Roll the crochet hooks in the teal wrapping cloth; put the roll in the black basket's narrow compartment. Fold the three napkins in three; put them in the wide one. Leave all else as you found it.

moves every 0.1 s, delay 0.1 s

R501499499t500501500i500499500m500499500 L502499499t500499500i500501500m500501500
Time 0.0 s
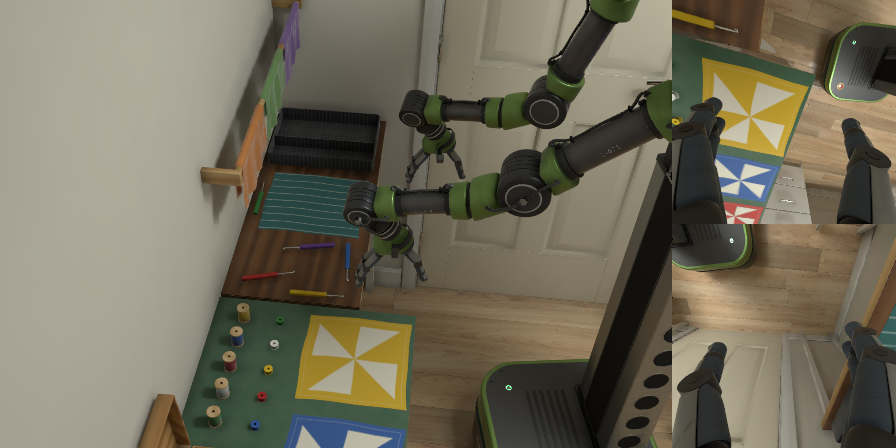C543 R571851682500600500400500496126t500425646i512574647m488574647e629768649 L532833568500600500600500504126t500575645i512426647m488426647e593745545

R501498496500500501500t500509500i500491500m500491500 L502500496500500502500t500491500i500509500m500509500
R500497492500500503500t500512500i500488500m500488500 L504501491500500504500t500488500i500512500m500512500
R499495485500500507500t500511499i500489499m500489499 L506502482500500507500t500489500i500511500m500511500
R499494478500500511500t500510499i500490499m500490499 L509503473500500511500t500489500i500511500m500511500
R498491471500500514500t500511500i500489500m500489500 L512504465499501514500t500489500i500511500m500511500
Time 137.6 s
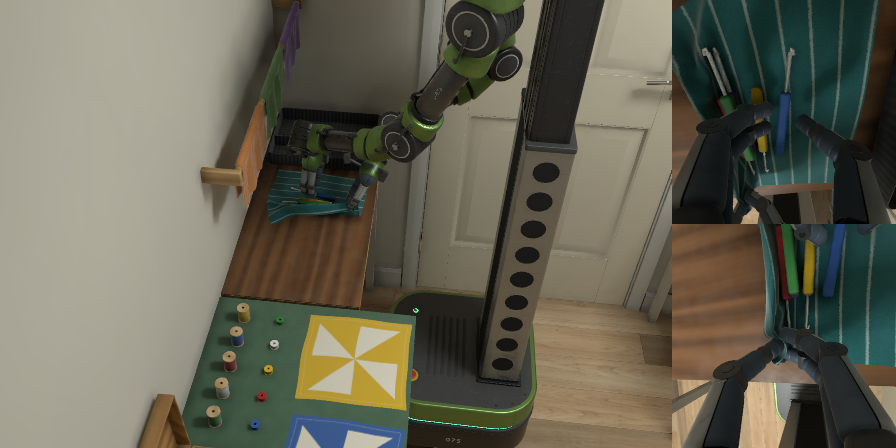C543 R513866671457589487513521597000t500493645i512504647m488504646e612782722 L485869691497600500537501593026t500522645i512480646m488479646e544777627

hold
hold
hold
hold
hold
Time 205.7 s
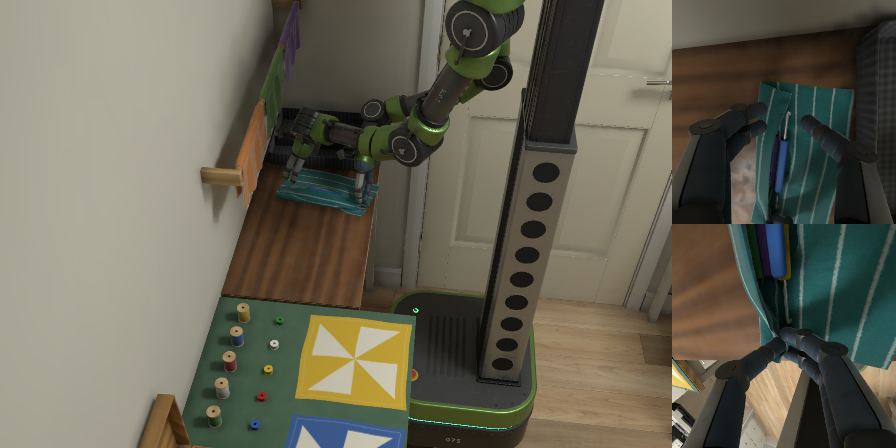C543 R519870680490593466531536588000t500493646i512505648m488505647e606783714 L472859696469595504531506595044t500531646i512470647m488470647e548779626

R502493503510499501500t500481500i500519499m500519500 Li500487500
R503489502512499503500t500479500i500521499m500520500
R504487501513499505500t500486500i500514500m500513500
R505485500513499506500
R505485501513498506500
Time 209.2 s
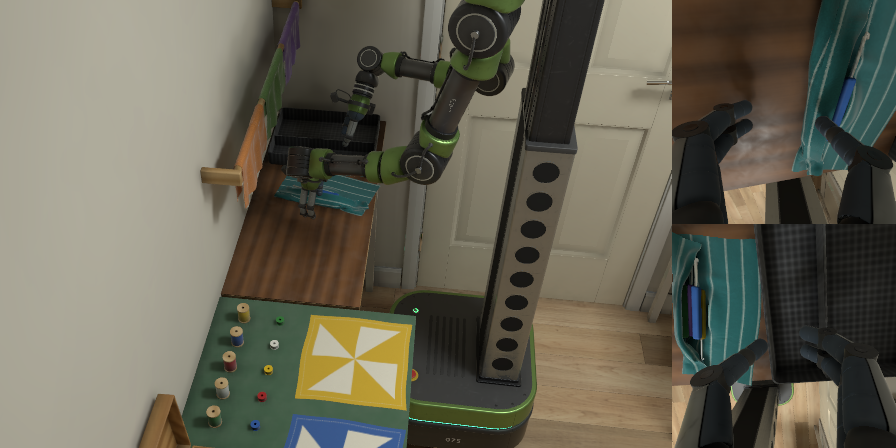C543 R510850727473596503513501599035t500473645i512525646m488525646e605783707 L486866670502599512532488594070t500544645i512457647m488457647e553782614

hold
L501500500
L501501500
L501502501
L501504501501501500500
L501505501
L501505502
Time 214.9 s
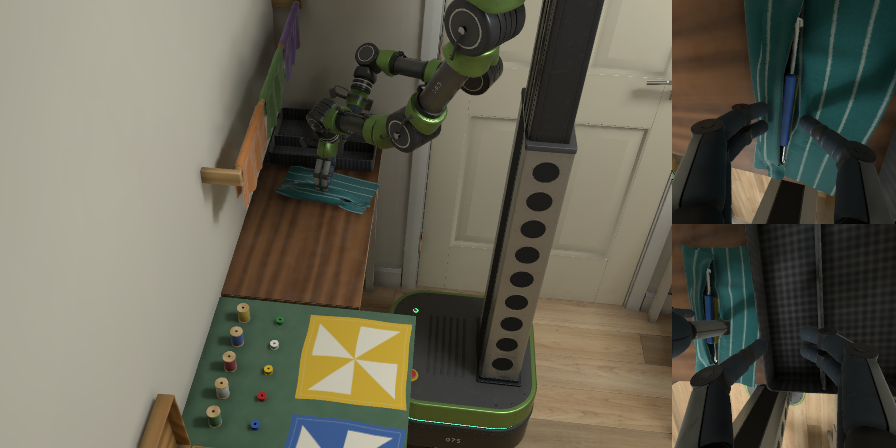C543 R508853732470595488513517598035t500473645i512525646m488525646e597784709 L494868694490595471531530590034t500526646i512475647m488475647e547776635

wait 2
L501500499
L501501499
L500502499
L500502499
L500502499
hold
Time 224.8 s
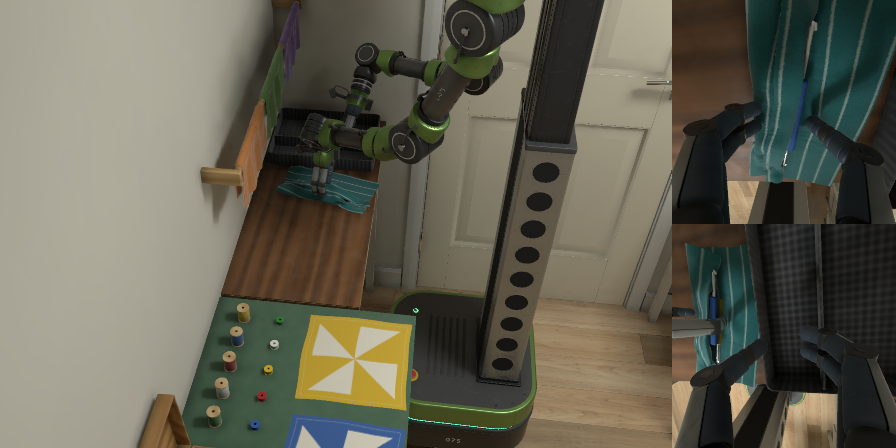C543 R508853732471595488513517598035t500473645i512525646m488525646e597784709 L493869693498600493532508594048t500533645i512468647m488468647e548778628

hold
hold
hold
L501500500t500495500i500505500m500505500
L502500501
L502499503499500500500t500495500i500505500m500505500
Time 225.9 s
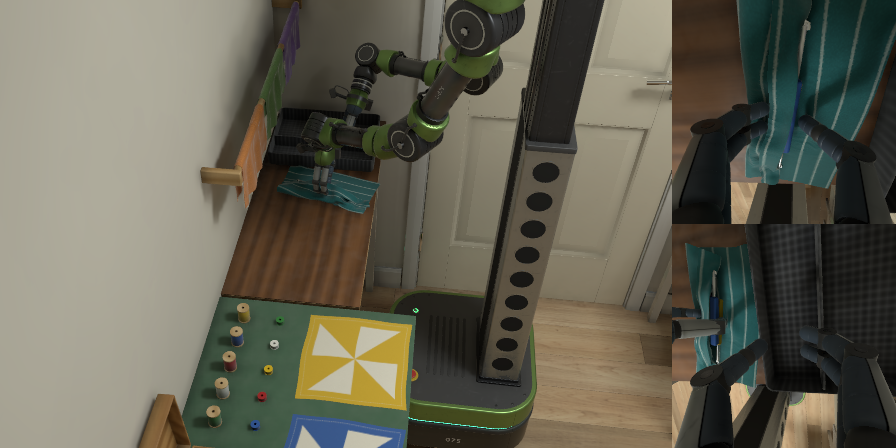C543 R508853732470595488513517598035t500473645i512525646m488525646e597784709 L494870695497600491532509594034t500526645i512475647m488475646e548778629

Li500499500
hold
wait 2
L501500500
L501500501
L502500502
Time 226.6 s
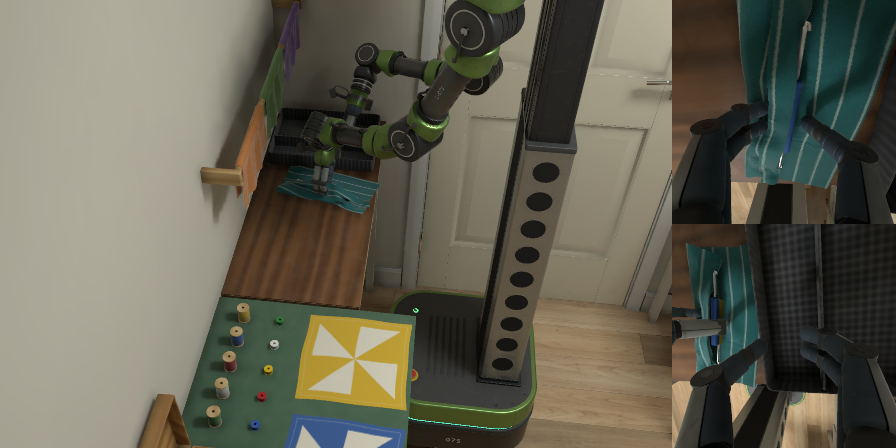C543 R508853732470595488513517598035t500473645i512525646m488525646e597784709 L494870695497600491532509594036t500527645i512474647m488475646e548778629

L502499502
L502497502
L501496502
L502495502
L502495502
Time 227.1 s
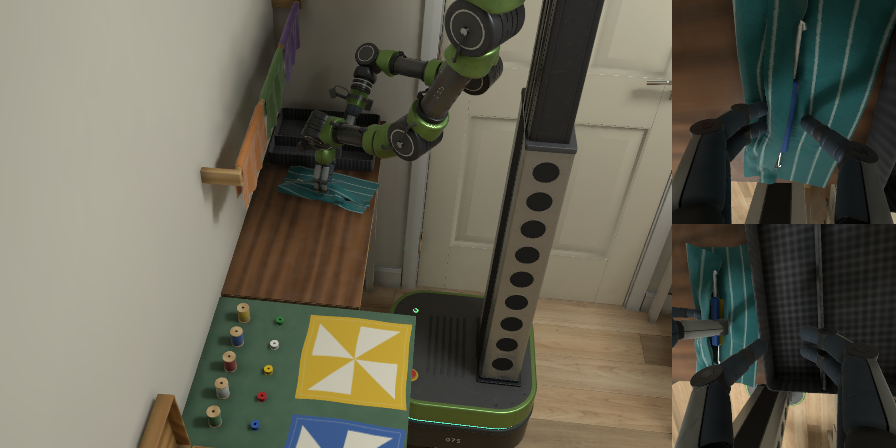C543 R508853732470595488513517598035t500473645i512525646m488525646e597784709 L494869696497600491532509594036t500527645i512474647m488475646e548778630

L502494503
L502495503
L502496504
L502497504
L502497504
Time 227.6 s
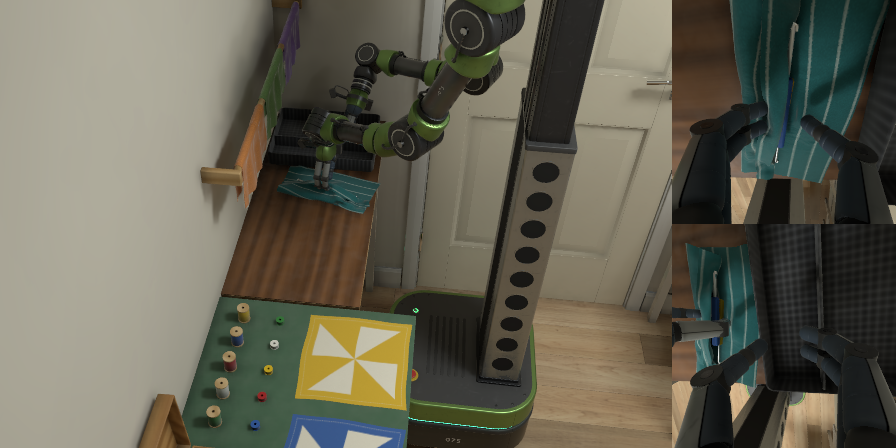C543 R508853732470595488513517598035t500473645i512525646m488525646e597784709 L495868697497600491532509594036t500527645i512474647m488475646e548778630

L502498504
L502498503
hold
hold
L501499500
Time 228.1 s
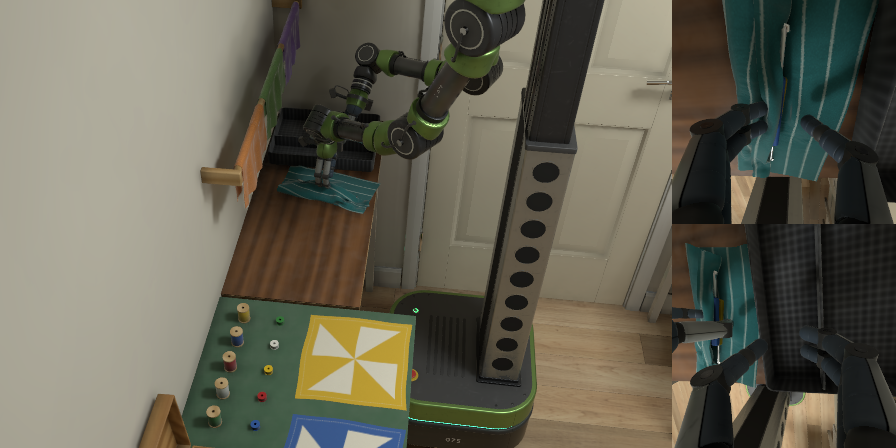C543 R508853732470595488513517598035t500473645i512525646m488525646e597784709 L495867699497600491532509594036t500527645i512474647m488475646e548777631

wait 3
L500499499
L499500499
L497500499
L496500500
L495500500
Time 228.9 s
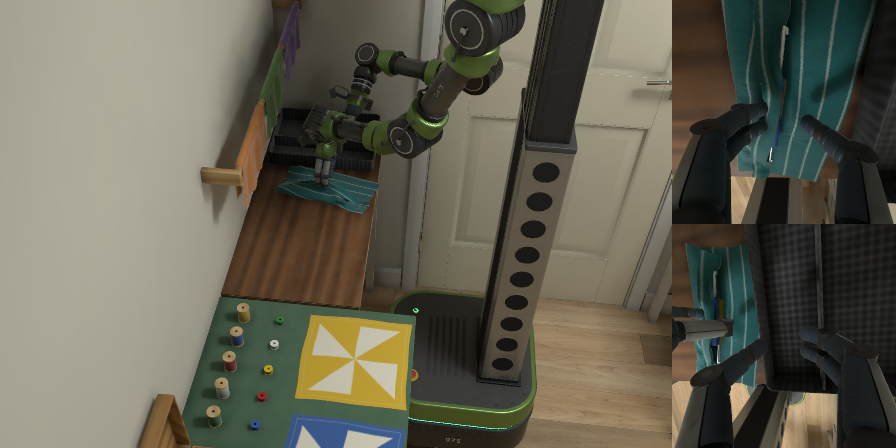C543 R508853732470595488513517598035t500473645i512525646m488525646e597784709 L495867699497600491532509594036t500527645i512474647m488475646e547777631

L494500501
L494500501
L493500502
L493499502
L494499502
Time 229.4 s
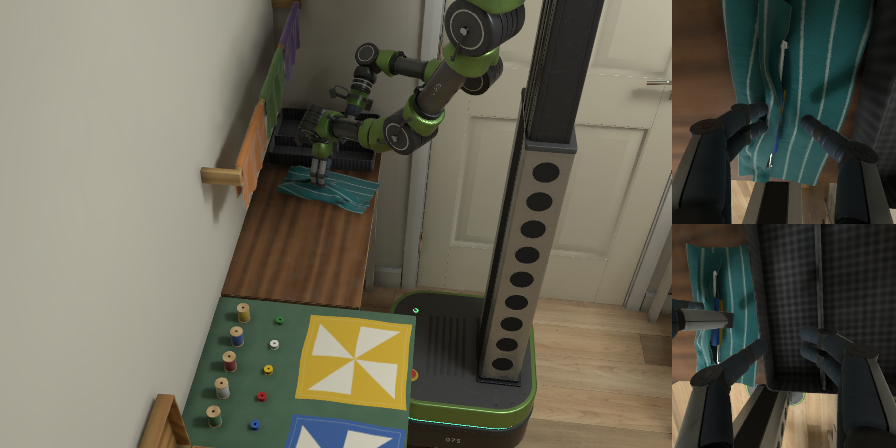C543 R508853732470595488513517598035t500473645i512525646m488525646e597784709 L492868700497600491532509594036t500527645i512474647m488475646e545775633

L495499503
L496499504
L497499506
L499499506
L501499506
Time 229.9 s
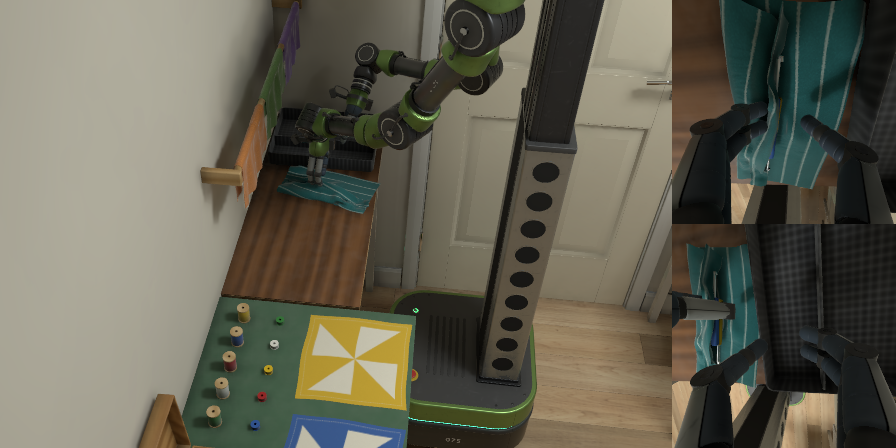C543 R508853732470595488513517598035t500473645i512525646m488525646e597784709 L490868702497600491532509594036t500527645i512474647m488475646e542774636

L501499505
L501499504
hold
L500499501
hold
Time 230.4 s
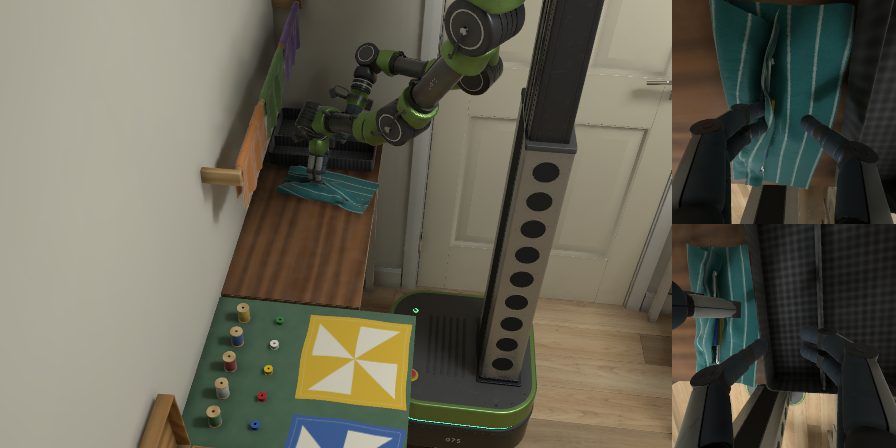C543 R508853732470595488513517598035t500473645i512525646m488525646e597784709 L490867704497600491532509594036t500527645i512474647m488475646e541773637

L501499500
hold
hold
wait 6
L500499499t500499500i500502500m500501500
L499499499501500500500t500496500i500505500m500505500
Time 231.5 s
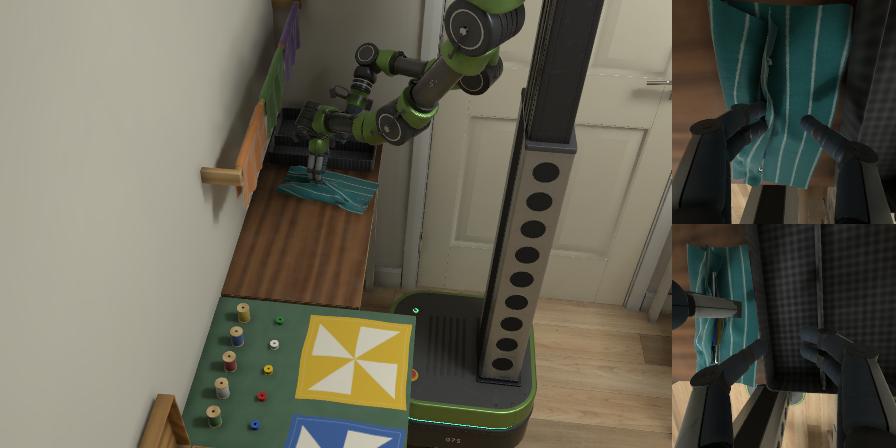C543 R508853732470595488513517598035t500473645i512525646m488525646e597784709 L490867704497600491532509594036t500527645i512474647m488475646e541773638

L498499499502500499500i500505500
L496499499t500496500i500505500m500505500
L495499499503500499500t500496500i500505500m500505500
L495499499503499499500t500496500
L494498499503499499500t500498500i500501500m500499500
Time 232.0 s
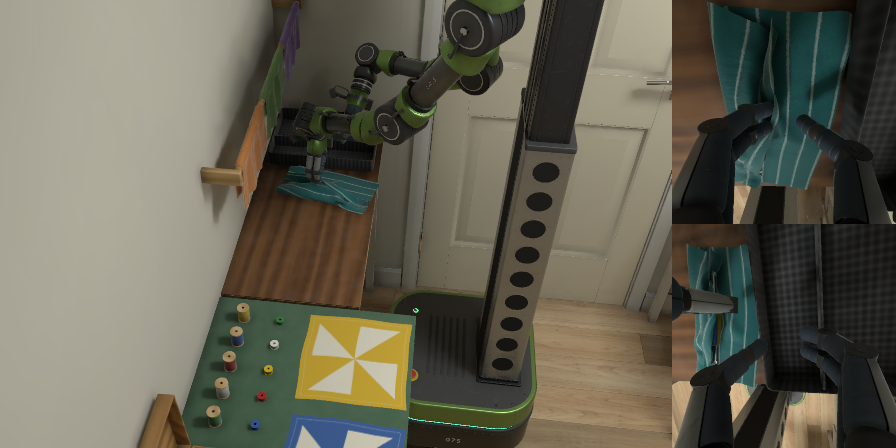C543 R508853732470595488513517598035t500473645i512525646m488525646e597784709 L488867704498600494532506595022t500521645i512482647m488482647e540772637

L494498499503500499500t500497499i500503499m500502499
L495498500504500499500t500498500i500501500m500501500
L496499500504500499500t500498500i500502500m500502500
L498499501504500499500t500496499i500503499m500504499
L499498502t500501500i500499500m500499500
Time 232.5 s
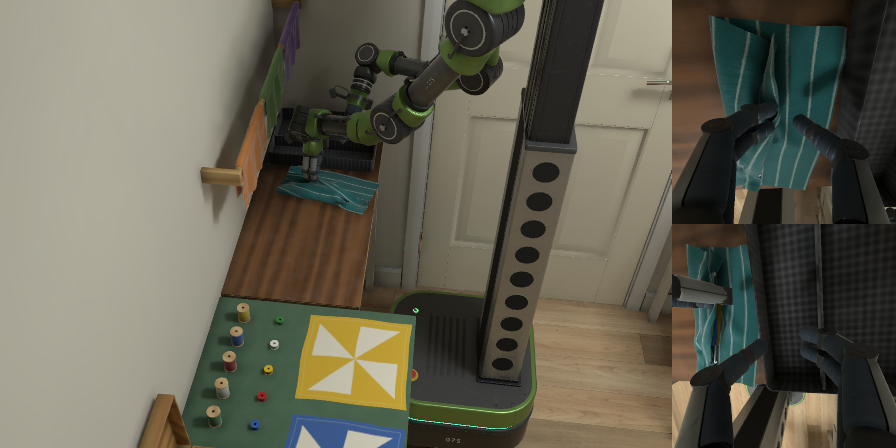C543 R508853732470595488513517598035t500473645i512525646m488525646e597784709 L486867705500600499532501595017t500518645i512484646m488484646e538771637

L500498502503500499500t500501501m500499501
L501498503503500499500t500501501i500498501m500499501
L501498503504500499500
L501498503504500499500
L500498502
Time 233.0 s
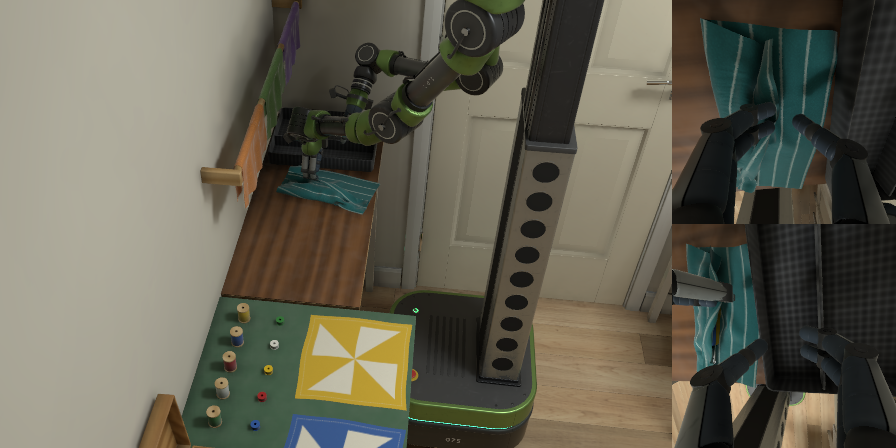C543 R508853732470595488513517598035t500473645i512525646m488525646e597784709 L486867706501600504532496595018t500518645i512483647m488483647e537771637

L500499502503500499500
hold
L501499501
L501499500501500500500
hold
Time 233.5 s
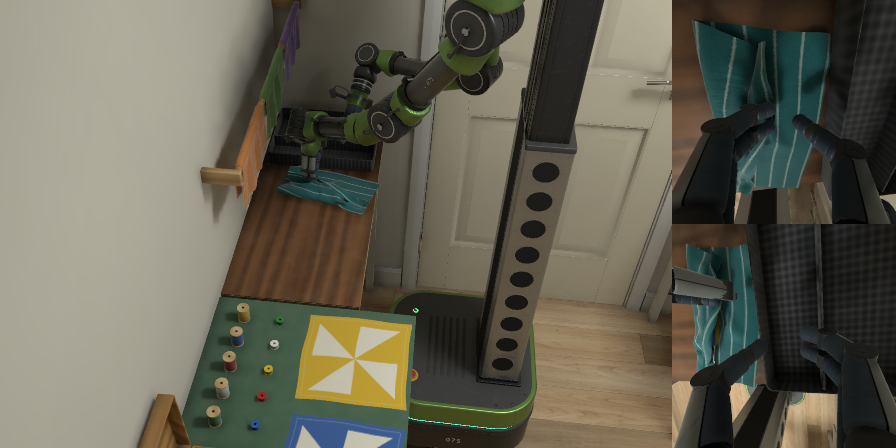C543 R508853732470595488513517598035t500473645i512525646m488525646e597784709 L486867707502600506532493595018t500518645i512483647m488483647e536770637

hold
hold
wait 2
L500499500t500498499i500502499m500502499
L499499500501500502500t500495498i500505498m500504498
L497499501501500503500t500499500i500502500m500501500
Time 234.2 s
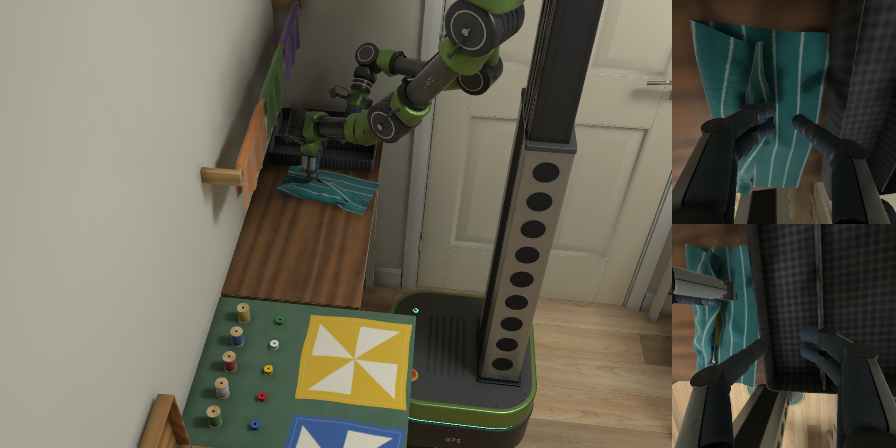C543 R508853732470595488513517598035t500473645i512525646m488525646e597784709 L485866708502600507532493595015t500516645i512484646m488485646e536770637

L496499500501500504500t500497499i500503499m500502499
L494499501502500505500m500502500
L493499501502500506500t500500501i500500501m500500501
L492499502502500506500t500500501i500500501m500500501
L492500502502500506500t500498499i500503499m500502499
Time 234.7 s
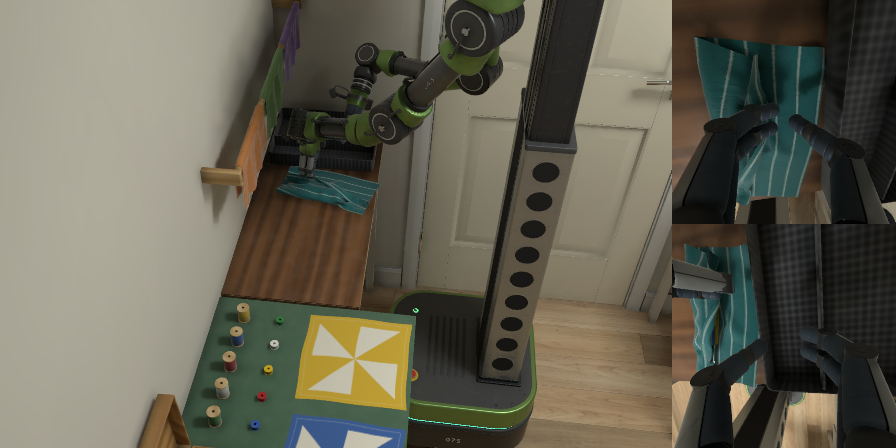C543 R508853732470595488513517598035t500473645i512525646m488525646e597784709 L483866708495599509532493594012t500515645i512486646m488486646e537771637

L492500502502500506500t500501500i500499500m500500501
L492500502503501506500t500502501m500499501
L491500503503501506500i500498501m500499501
L490501503503500505500
L489500504503500505500
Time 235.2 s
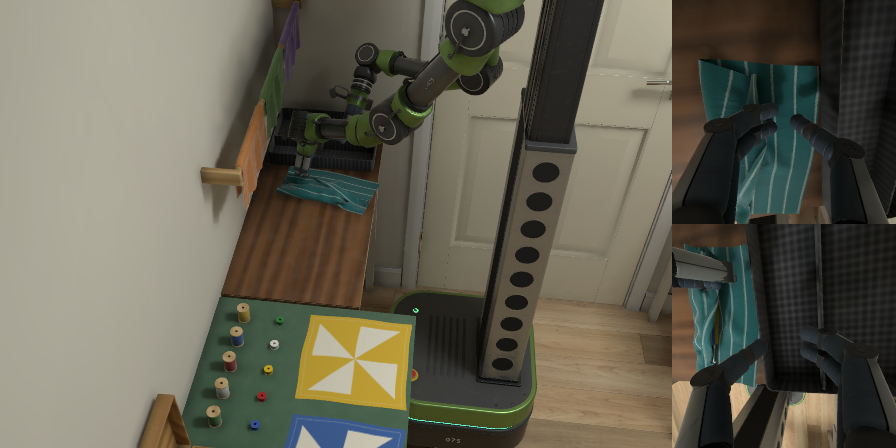C543 R508853732470595488513517598035t500473645i512525646m488525646e597784709 L479867710487598513534492594013t500516645i512485647m488486647e537771637

L488500504504500505500
L489500504504500505500
L490500503503500504500
L493500503502501503500
L495500502
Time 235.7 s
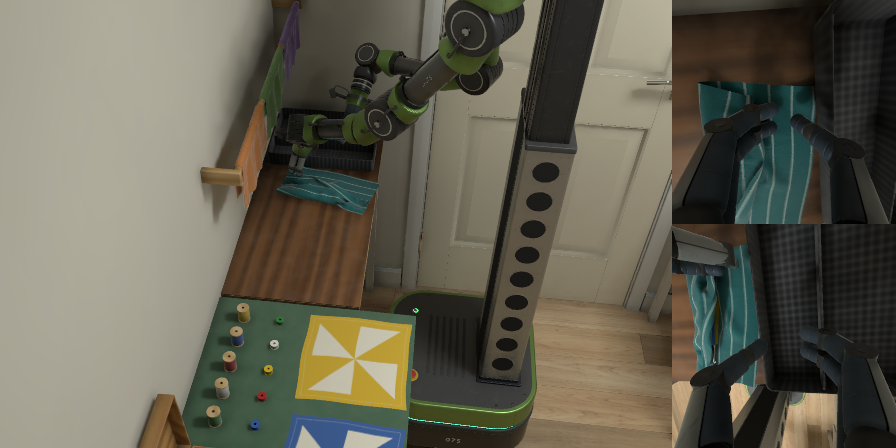C543 R508853732470595488513517598035t500473645i512525646m488525646e597784709 L474867712482597517534490593014t500516646i512485647m488486647e534769639

L498499501501500501500
L500499500501500501500
L501499499
hold
hold
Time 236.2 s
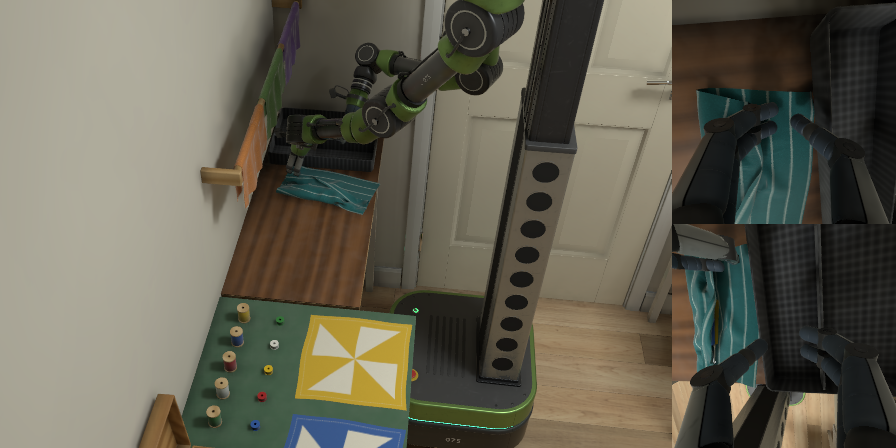C543 R508853732470595488513517598035t500473645i512525646m488525646e597784709 L473867712481596518535490593014t500516646i512485647m488486647e533768639

L501498498
L502497497
L503496496499500499500
L504494494
L503492493499500499500
L504492492499499499500
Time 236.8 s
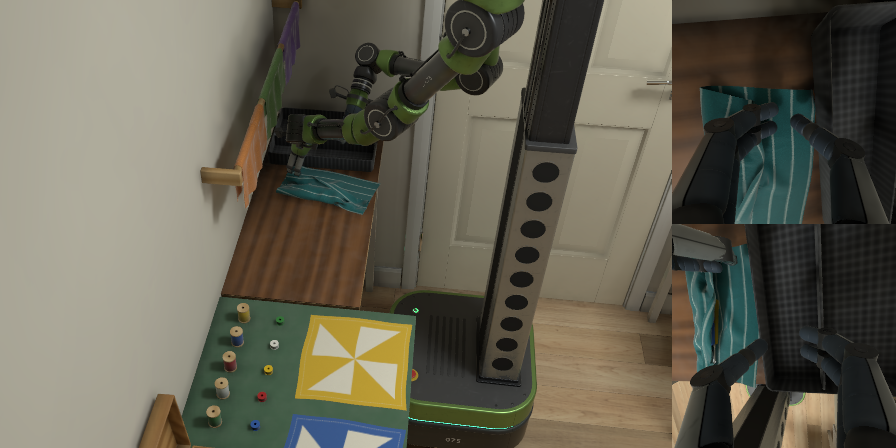C543 R508853732471595488513517598035t500473645i512525646m488525646e597784709 L474866711481597517535490593014t500516646i512485647m488486647e536770637

L504491492499499499500
L505491492498500498500
L506493491498500498500
L506494491
L507497490498500498500
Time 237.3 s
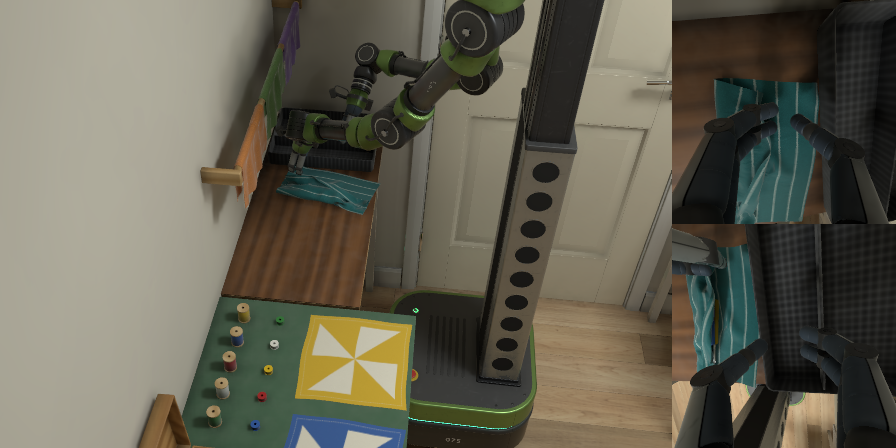C543 R508853732470595488513517598035t500473645i512525646m488525646e597784709 L475863708483597515534491594014t500516646i512485647m488486647e539773633

L507498491
L507499491498500498500
L508501490498500498500
L507500490498499498500
L508501490498499498500
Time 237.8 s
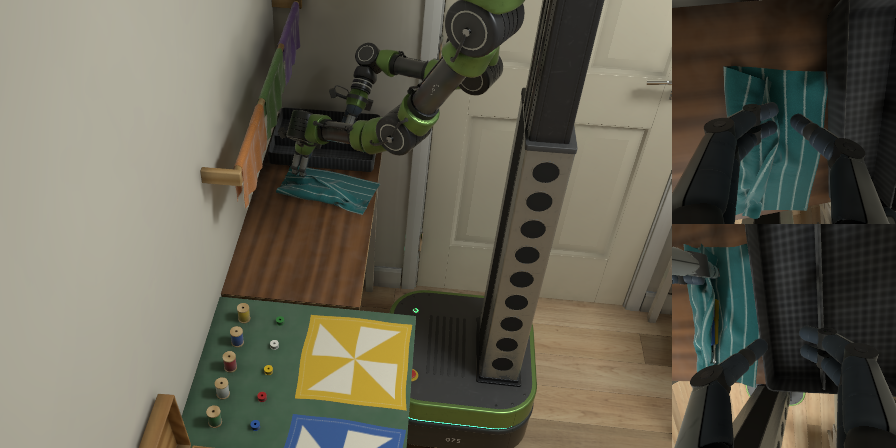C543 R508853732470595488513517598035t500473645i512525646m488525646e597784709 L478863705486598513534493594014t500516646i512485647m488486647e542775631

L508500490498500498500
L508501490498500497500
L508500490
L508501491499500498500
L508502492
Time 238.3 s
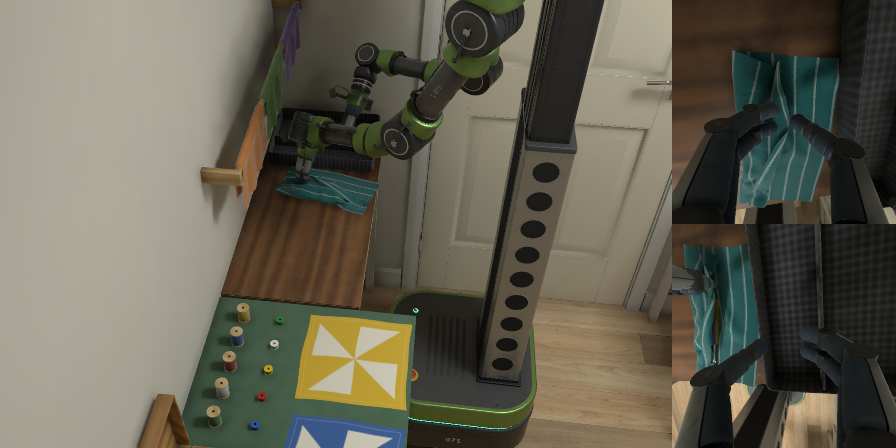C543 R508853732470595488513517598035t500473645i512525646m488525646e597784709 L481863701489599510533494594014t500516646i512485647m488486647e544777628

L509503493499500499500
L509504494
L510505495
L510505497
L511504499
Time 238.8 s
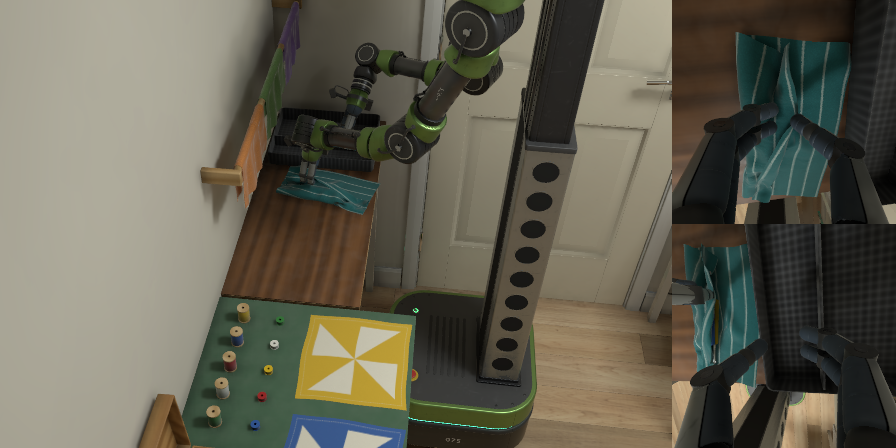C543 R508853732470595488513517598035t500473645i512525646m488525646e597784709 L484865698490599509533495594014t500516646i512485647m488486647e547778627

L511502501
L511500502
L512500503
L512500503
L513500502
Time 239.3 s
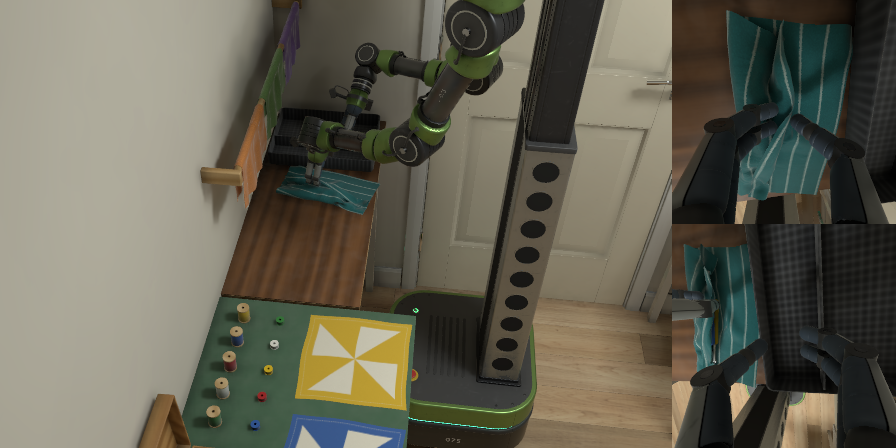C543 R508853732471595488513517598035t500473645i512525646m488525646e597784709 L489866699490599509533495594014t500516646i512485647m488486647e550779626

L512499501
L512499499
L512499498
L512500497
L512500496
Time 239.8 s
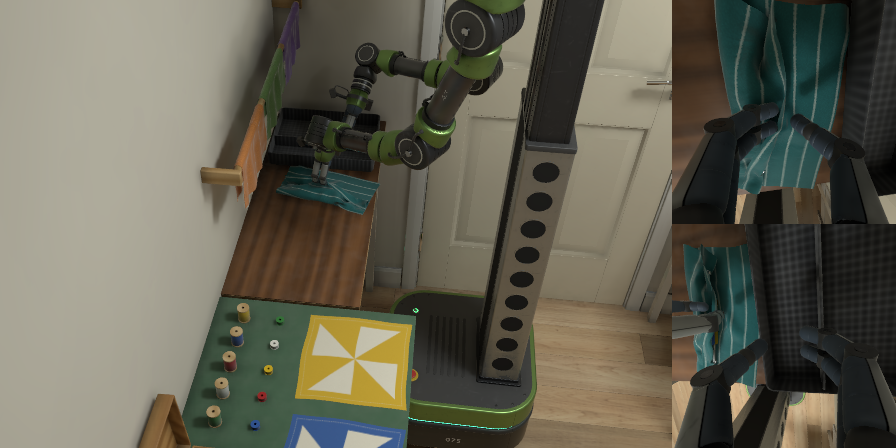C543 R508853732471595488513517598035t500473645i512525646m488525646e597784709 L493866699490599509533495594014t500516646i512485647m488486647e553781624

L511499497
L511499497
L508499497
L506499498
hold
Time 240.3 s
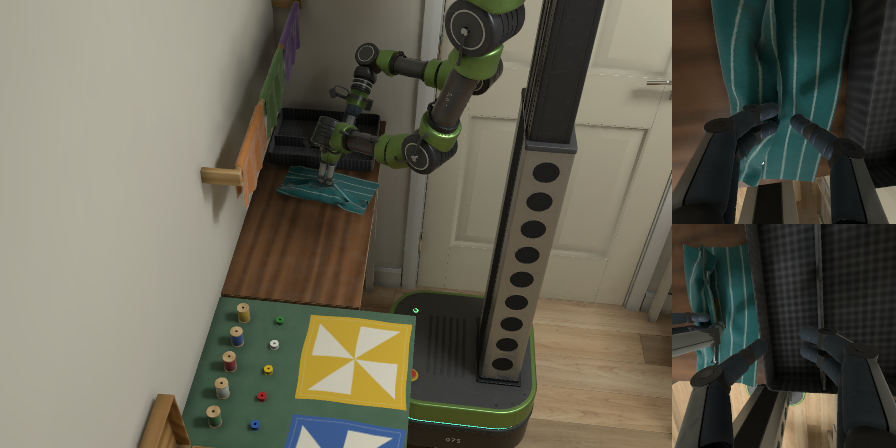C543 R508853732470595488513517598035t500473645i512525646m488525646e597784709 L497866698490599509533495594014t500516646i512485647m488486647e556782621

hold
hold
hold
hold
hold
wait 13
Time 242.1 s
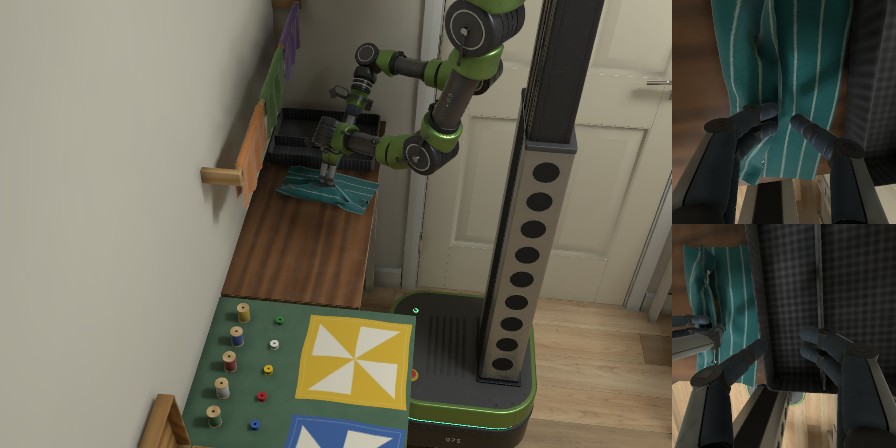C543 R508853732470595488513517598035t500473645i512525646m488525646e597784709 L498866698490599509533495594014t500516646i512485647m488486647e557782621

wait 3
L502500499
L504500498
L506499498501500502500
L508499497
L509499496501500503500
L510499496501500503500
L511500496501500504500
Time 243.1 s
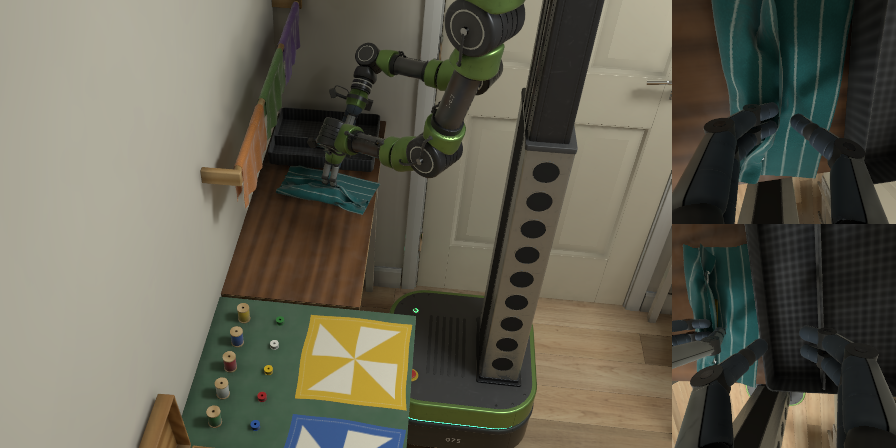C543 R508853732470595488513517598035t500473645i512525646m488525646e597784709 L500866697488599510533495594014t500516646i512485647m488486647e560783618

L511499496501500504500
L511500495501500504500
L511500495502500504500
L512501495
L511501496502500503500
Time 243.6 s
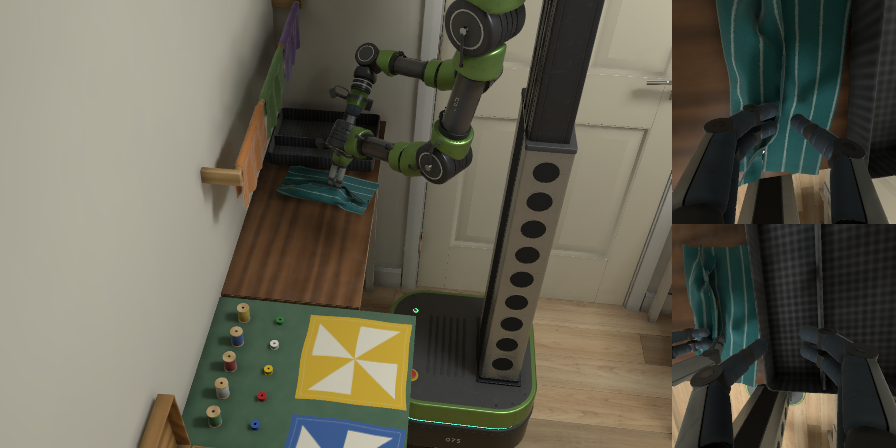C543 R508853732470595488513517598035t500473645i512525646m488525646e597784709 L504866696483598511533495594014t500516646i512485647m488486647e565784614

L511502495501500503500
L511503495501500503500
L510502495501500503500
L511503495501500503500
L511502496
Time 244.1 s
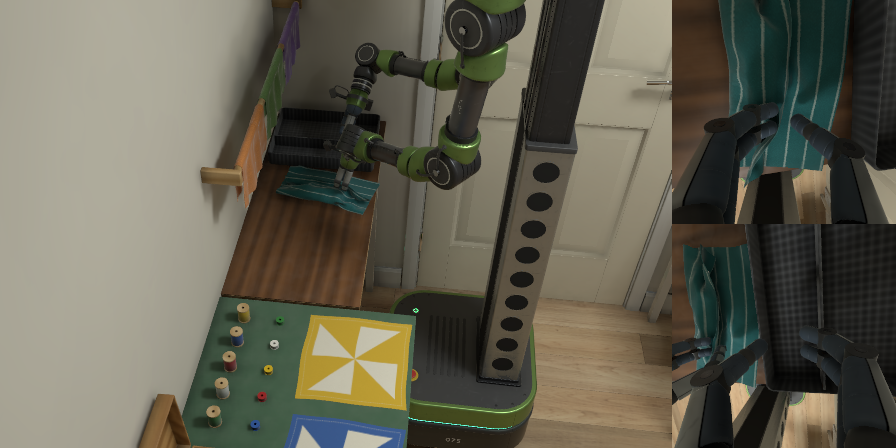C543 R508853732471595488513517598035t500473645i512525646m488525646e597784709 L508867694479597513534495594014t500516646i512485647m488486647e569785610

L511502497
L510502497
L509501497
L508501498
hold
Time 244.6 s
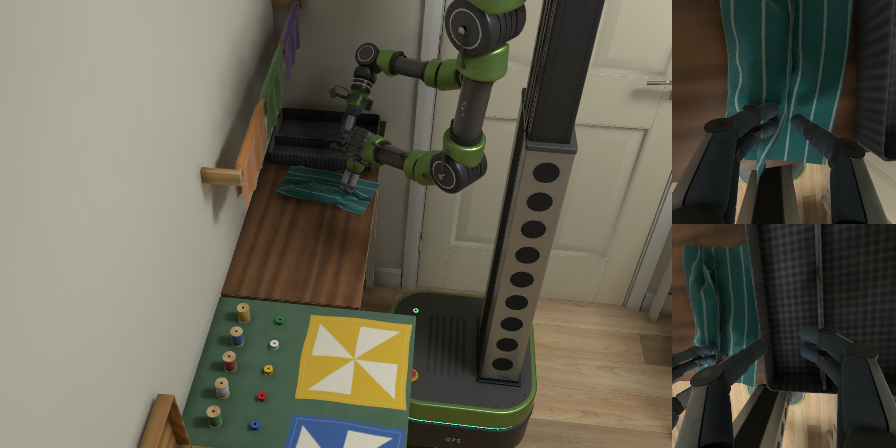C543 R508853732471595488513517598035t500473645i512525646m488525646e597784709 L512868693477596513534495594014t500516646i512485647m488486647e572785608

L504500499
hold
hold
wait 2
L502500499
L504500499
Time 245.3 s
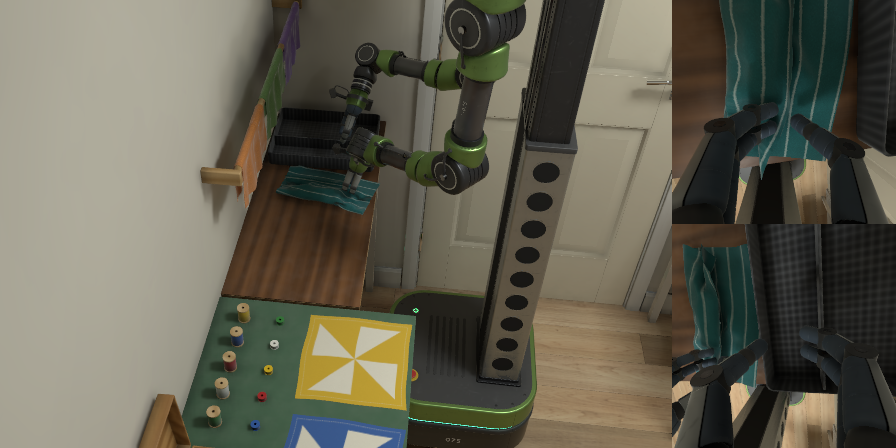C543 R508853732470595488513517598035t500473645i512525646m488525646e597784709 L513868693477596513534495594014t500516646i512485647m488486647e572785607

L507500500
L510500500
L512501501
L513501502
L512501505
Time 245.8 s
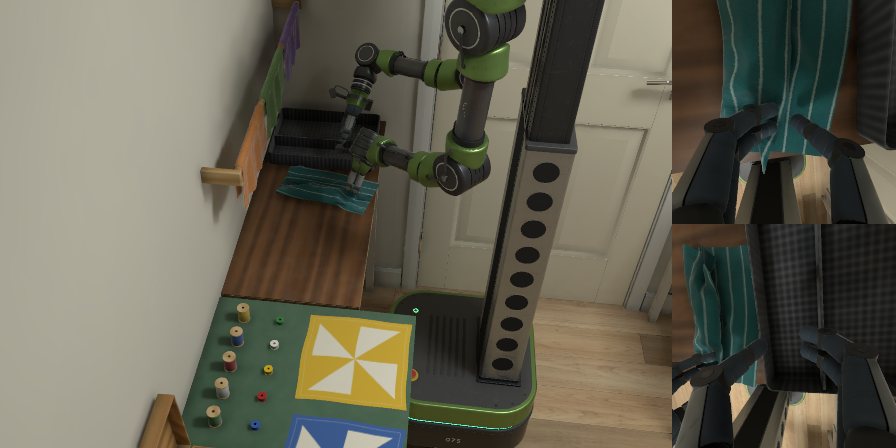C543 R508853732471595488513517598035t500473645i512525646m488525646e597784709 L516869693477596513534495594014t500516646i512485647m488486647e573785606

L511500508
L508497508
L505494507
L502490505
L500488503
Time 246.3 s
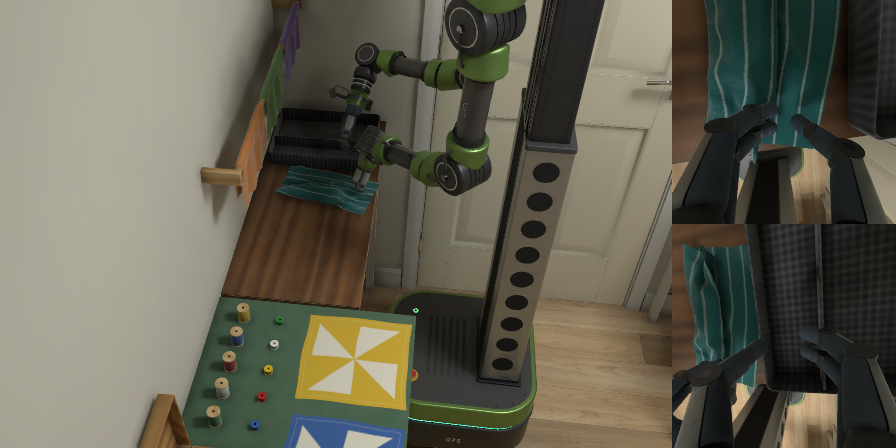C543 R508853732471595488513517598035t500473645i512525646m488525646e597784709 L519868696477596513534495594014t500516646i512485647m488486647e573785606

L499487502
L498488501
L499491501
L499493501
hold
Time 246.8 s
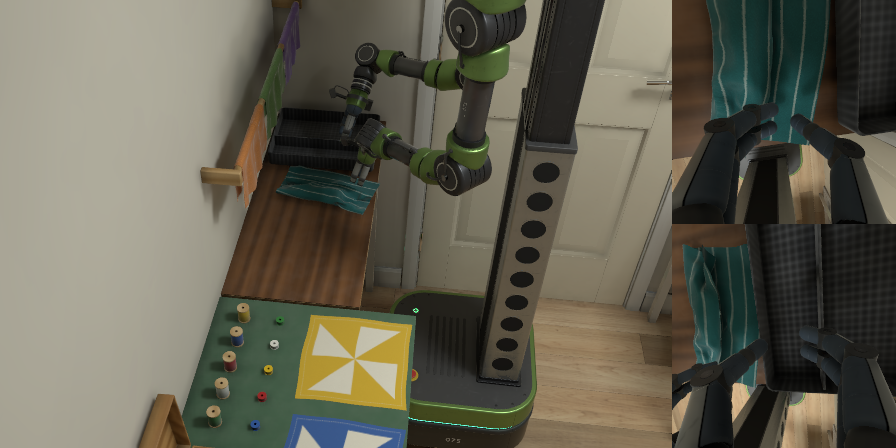C543 R508853732471595488513517598035t500473645i512525646m488525646e597784709 L519863697477596513534495594014t500516646i512485647m488486647e573785606

hold
L501499499
hold
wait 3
L498499499t500501500i500499500m500498500
L496500498499500499500t500510500i500490500m500490500
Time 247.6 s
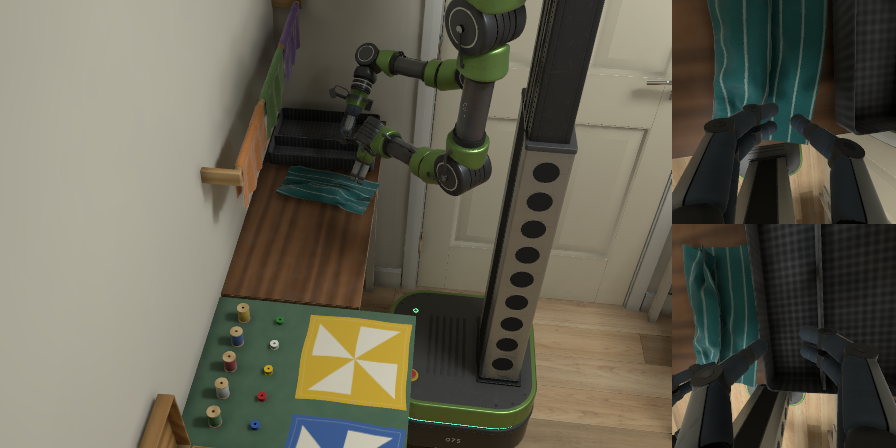C543 R508853732471595488513517598035t500473645i512525646m488525646e597784709 L518863697477596513534495594014t500516646i512485647m488485647e573785606

L491500497499500498500t500518500i500482500m500482500
L487500496498500497500t500522500i500478500m500478500
L484500495498500497500
L482500494497500496500
L481501493497500496500
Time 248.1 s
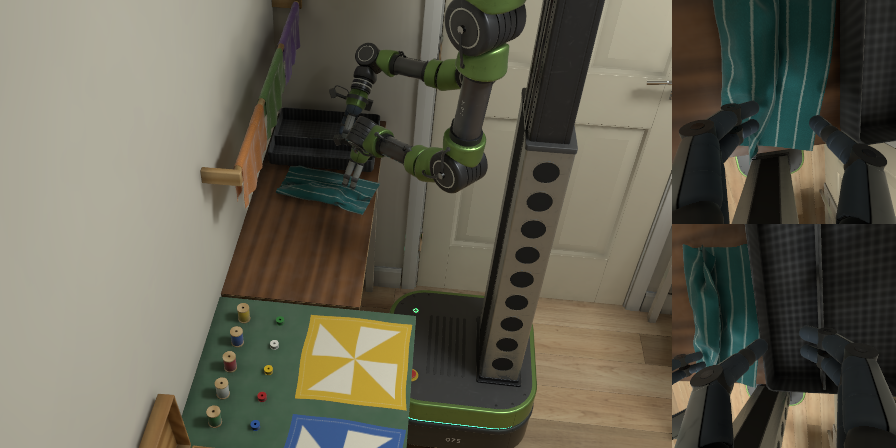C543 R508853732471595488513517598035t500473645i512525646m488525646e597784709 L513863695481598511534496594060t500539646i512463647m488462647e570785609

L479500494497500496500
L479501493497500496500
L479501493497500496500
L480501493497501496500
L480500494497501496500
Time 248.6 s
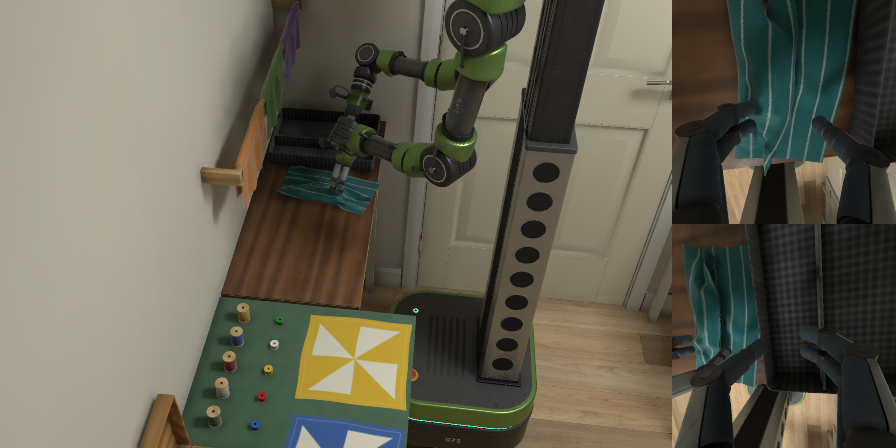C543 R508853732470595488513517598035t500473645i512525646m488525646e597784709 L504864693487599507534498594062t500540646i512462647m488461647e564784614

L480500494497500495500
L480500494497500495500
L481500494497500496500
L483501494497500497500
L487500495498500498500
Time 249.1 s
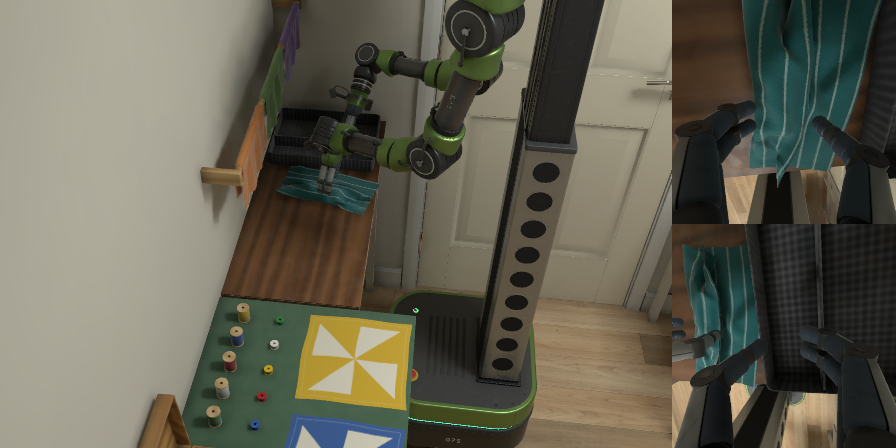C543 R508853732471595488513517598035t500473645i512525646m488525646e597784709 L496864691493600503534500594062t500540646i512462647m488461647e557782619

L491500496499500498500
hold
hold
hold
L500499499
